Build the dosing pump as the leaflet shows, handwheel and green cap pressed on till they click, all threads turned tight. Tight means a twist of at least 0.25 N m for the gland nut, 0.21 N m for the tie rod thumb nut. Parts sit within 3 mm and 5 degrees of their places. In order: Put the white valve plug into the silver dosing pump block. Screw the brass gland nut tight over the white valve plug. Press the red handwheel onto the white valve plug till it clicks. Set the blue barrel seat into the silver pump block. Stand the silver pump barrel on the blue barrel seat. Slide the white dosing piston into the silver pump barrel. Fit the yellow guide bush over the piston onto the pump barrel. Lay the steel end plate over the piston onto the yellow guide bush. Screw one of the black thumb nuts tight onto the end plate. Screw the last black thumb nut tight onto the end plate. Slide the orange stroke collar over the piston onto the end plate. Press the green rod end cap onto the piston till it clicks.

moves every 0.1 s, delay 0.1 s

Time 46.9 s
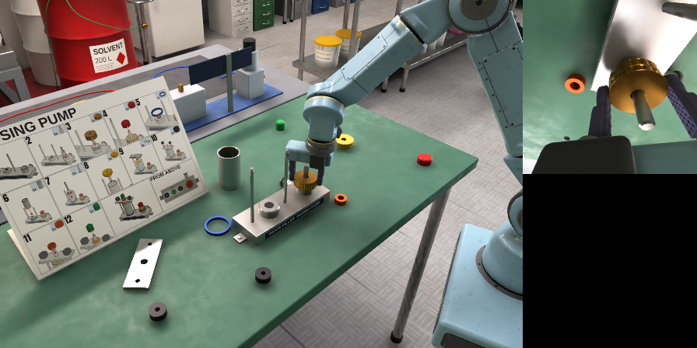C537 R533660455499600500407499538054e595555448

R490500491500551499500
R489500493499551500500
R487500495499552500500
R487500498499551500500
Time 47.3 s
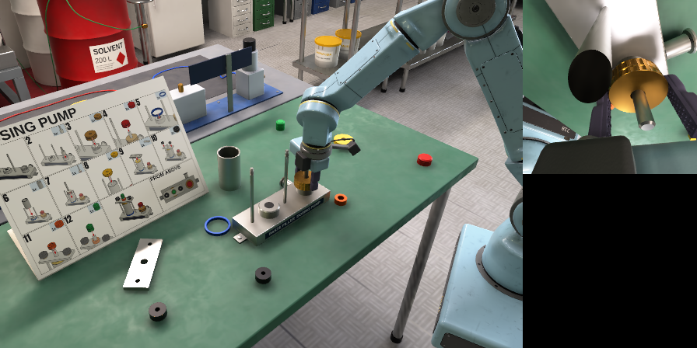C537 R530660451499600501462499592054e590554440

R487500501499551500500
R487500503499552500500
R488500505499552500500
R490501508499551500500
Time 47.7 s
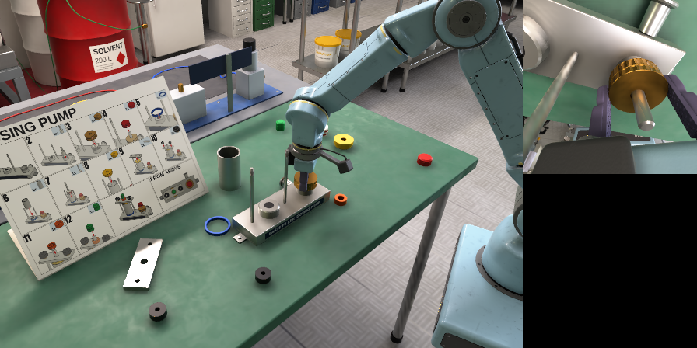C537 R525660451499600500538500592054e584555433

R492501509500551500500
R494501508500538500500
R498501504500518500500
hold
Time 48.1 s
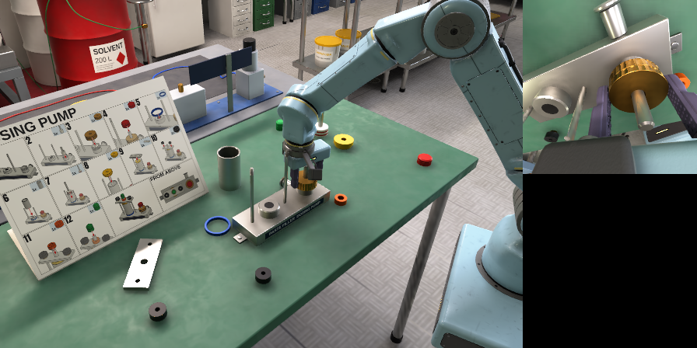C537 R521660454499600500588500548055e579557429

hold
R499501503499512500500
R499501505499521500500
R499501504500516500500
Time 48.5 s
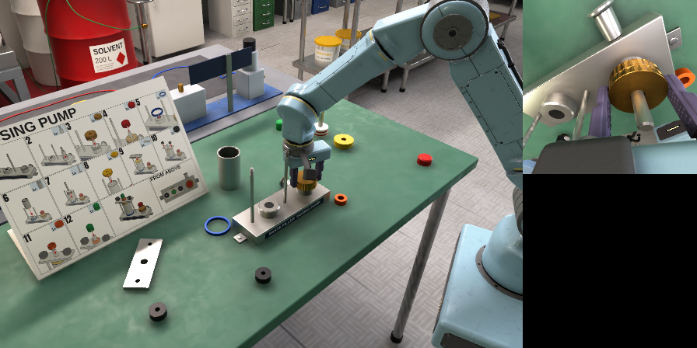C537 R521660454499600500593501538054e579557429

hold
hold
R499500500500504500510
R497500499
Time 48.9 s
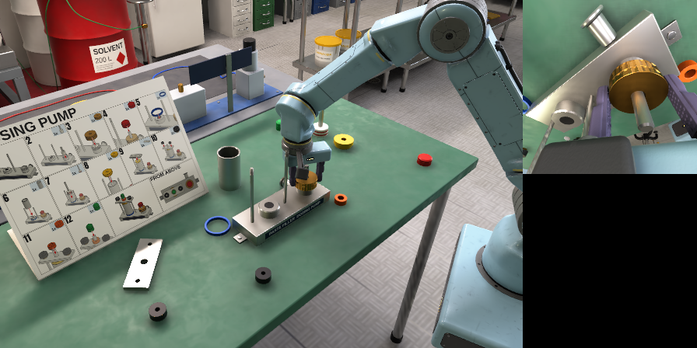C537 R520660455499600500596501527054e578557428

hold
hold
hold
R500486500
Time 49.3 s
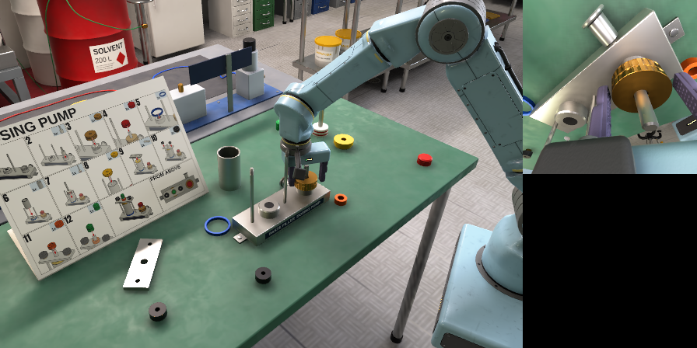C537 R520660455499600500597501524065e577558428

R501470501
R508456504500498500500
R518454508500497500497
R534468515500495500500
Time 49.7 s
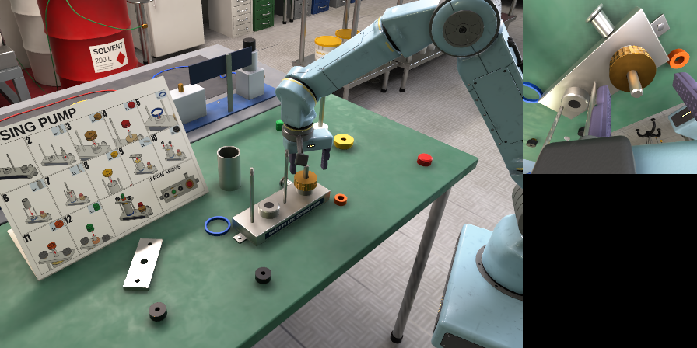C537 R521648456499600500597500525065e583553426

R548487520500493500496
R553503523500491500500
R554512522500491500500
R553517522499492499500
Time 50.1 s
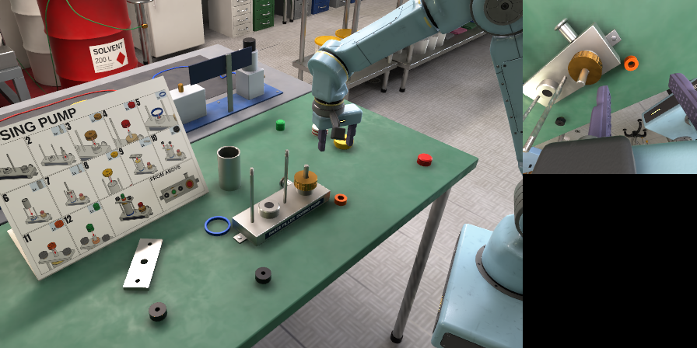C537 R540641464499600500594501535061e598546427

R552517522500492499497
R552516522500492500500
R553516522500492500500
R553517523500492500500
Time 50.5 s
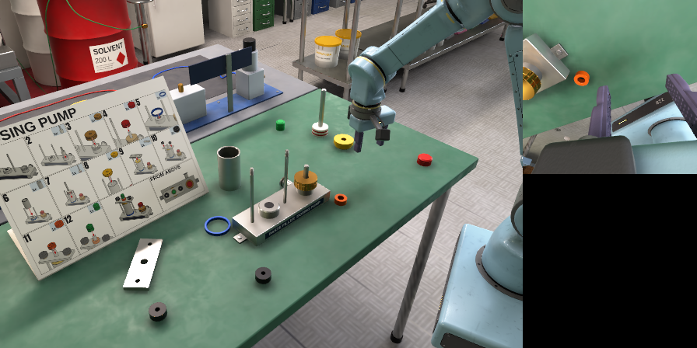C537 R563648474499600500589501546058e607543431

R552517522500492500496
R551516522500492500500
R551516522500493499500
R549517521500493499500
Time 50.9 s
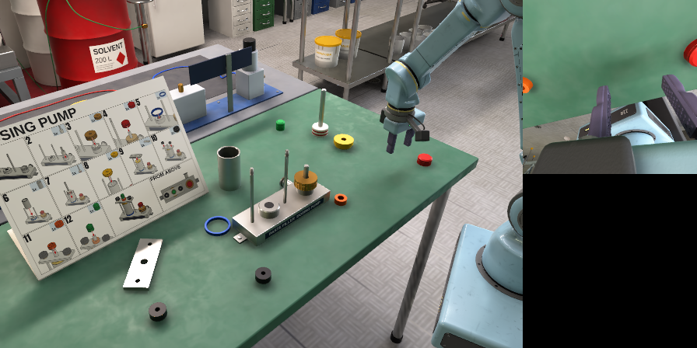C537 R586655484499600500582501557054e614543438

R545518519501493500500
R536518515501494500500
R525515510500496500500
R513509505
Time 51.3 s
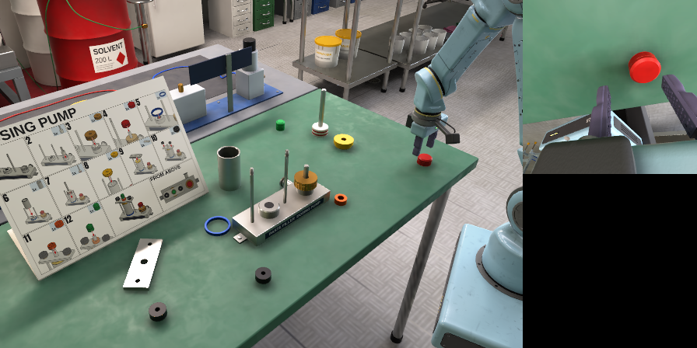C537 R605663493500600500576500565054e619546447

R504503502
hold
hold
R500507500501500500497
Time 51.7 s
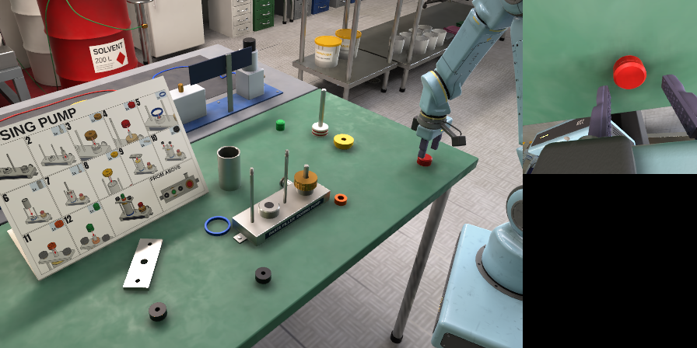C537 R609666494500600500575500566054e620547450

R500514501501500499495
R499517501
R499515501500500500494
R502510501
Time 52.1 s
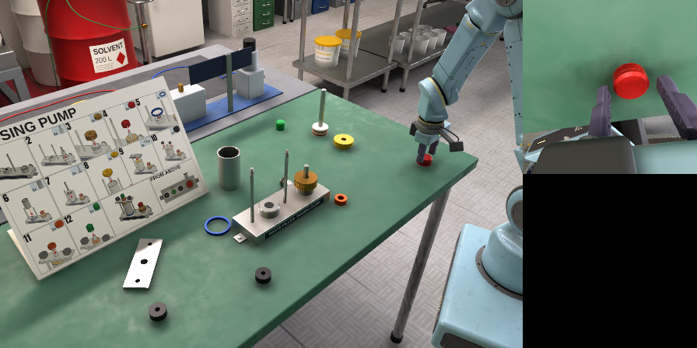C537 R609671495501600501575499566049e618549454

R503503502
R501500501
hold
R500500500500500500484
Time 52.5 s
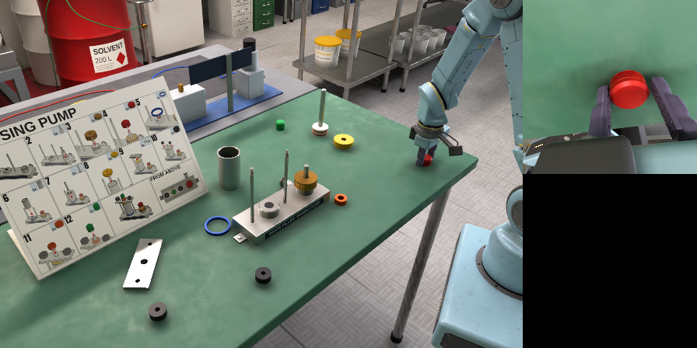C537 R609673495500600500575499566043e618550456

hold
hold
hold
hold
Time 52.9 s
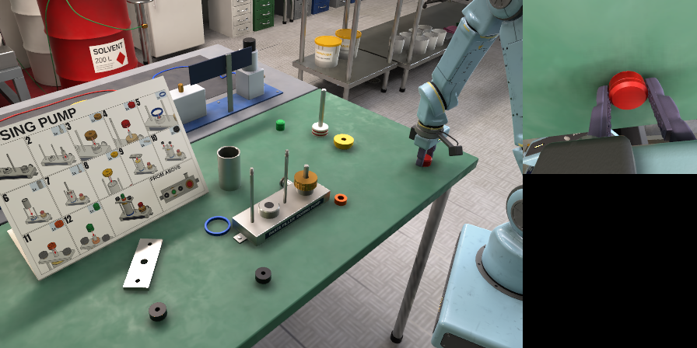C537 R609673495500600500575499566037e618550456

hold
hold
hold
R496484498500499500500
R490469495500496500500
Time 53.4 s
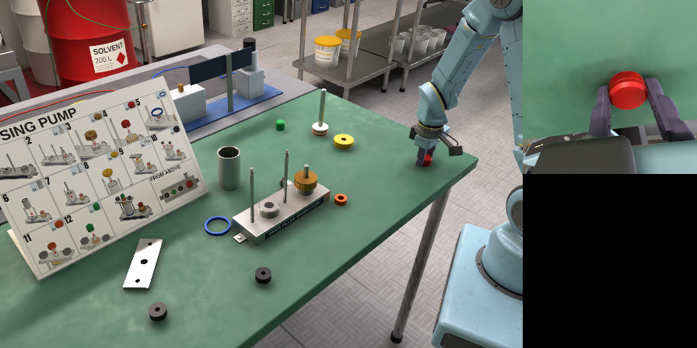C537 R609673495500600500575499566036e618550456

R474464486500490500500
R458468478500484500500
R448475473500480500500
R445482471500478500500
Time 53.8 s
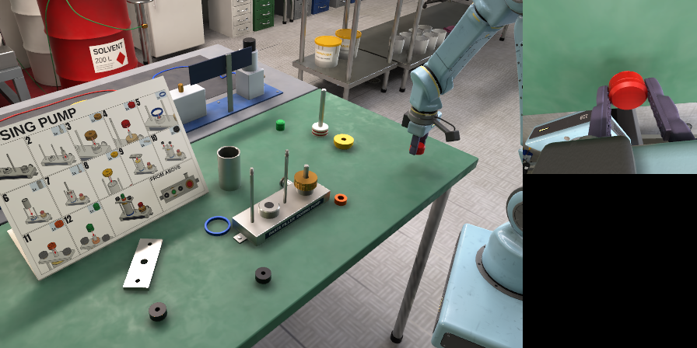C537 R598659489500600501565499576036e618544442

R443487471499477500500
R443488471499477500500
R443487471500477501500
R443488471500478501500
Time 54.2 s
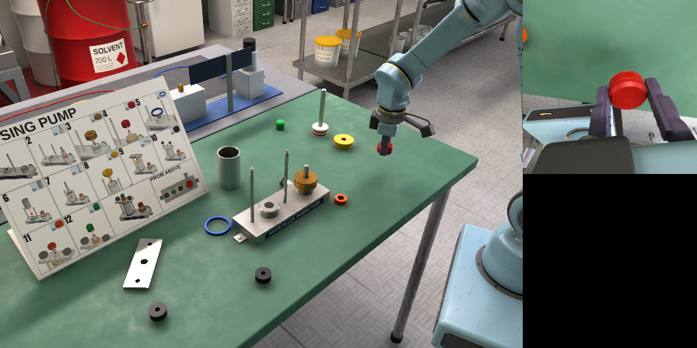C537 R573652476500600500535499594036e613542435

R443488472500478500500
R442488472500478500500
R444489472499478501500
R449492475499479501500e478510505
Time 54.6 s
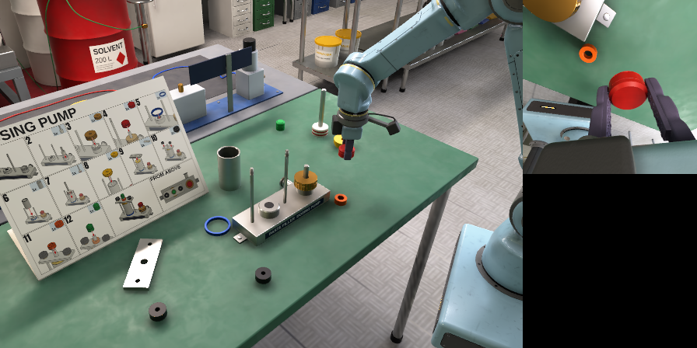C537 R548646463500600501501499600036e604544432

R457497480500483500500
R468502485500488500500
R482502492500493501500
R495501498
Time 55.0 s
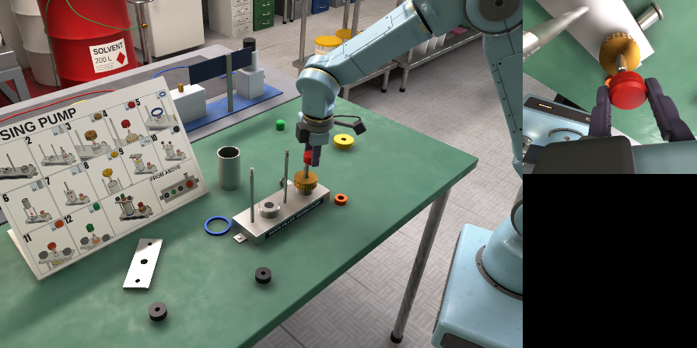C537 R529645453500600500475500597036e595549433

hold
hold
hold
hold
R500500501
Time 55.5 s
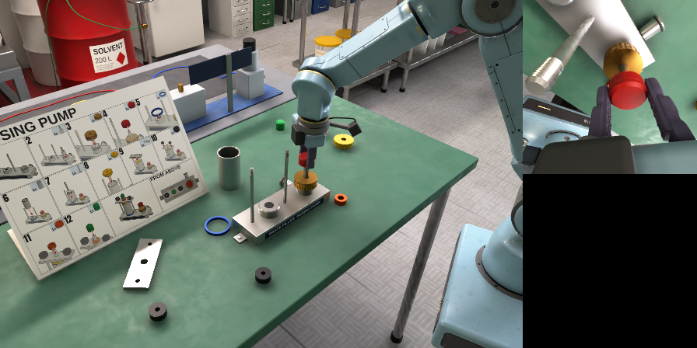C537 R528645453499600500473500596036e594549434

hold
R501500501
hold
hold
hold
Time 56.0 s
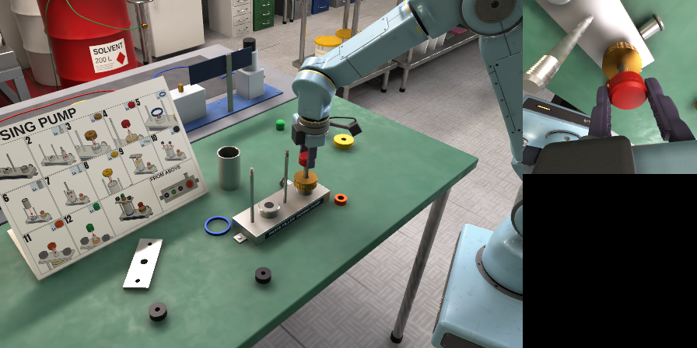C537 R528645453499600500473500596036e594549434

R500505499
R500511499
R500514499
R500513500
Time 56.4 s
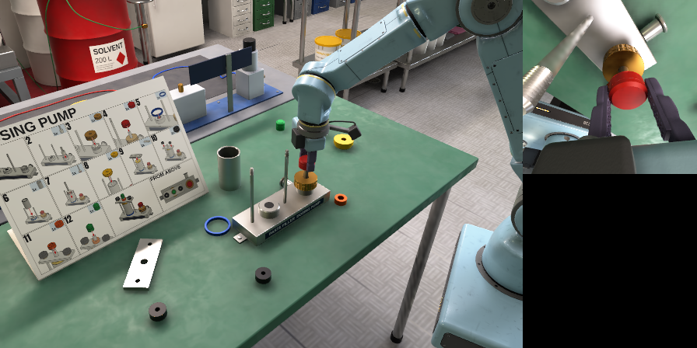C537 R528648453499600500473500596036e593550434

R500513500499500499500
R500514500498500499500
R500515500
hold
